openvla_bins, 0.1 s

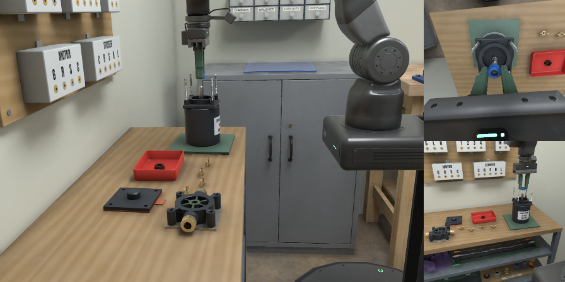R -32 -188 1148, 3 95 30, -8 30 -95, 22. Camera 370, -3 -95 -30

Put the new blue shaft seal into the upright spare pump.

128 129 128 128 128 128 1
